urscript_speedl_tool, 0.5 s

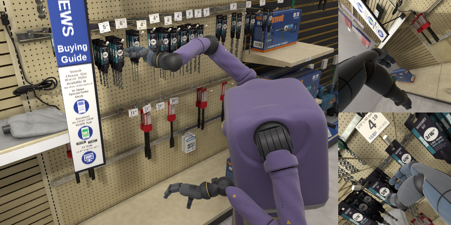R -175 330 1215, -99 0 -13, -13 -1 99, 21, tips 17 22 105, 26 59 106, 7 59 106. L 20 837 901, -51 86 7, 85 51 -12, 83, tips 17 11 104, 26 -92 107, 7 -92 107. Camera 1613, -1 45 89, 100 2 0

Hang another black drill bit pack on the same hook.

speedl(in_tool([0.000, -0.005, 0.036, 0.00, 0.00, 0.00]), a=5) # right
rq_move(215) # right
set_thumb([0.000, 0.008, 0.000]) # right
set_index([0.000, -0.010, 0.000]) # right
set_middle([0.000, -0.011, 0.000]) # right
speedl(in_tool([0.000, 0.000, 0.000, 0.00, 0.00, 0.00]), a=5) # left
rq_move(0) # left
set_thumb([0.000, 0.000, 0.000]) # left
set_index([0.000, 0.000, 0.000]) # left
set_middle([0.000, 0.000, 0.000]) # left
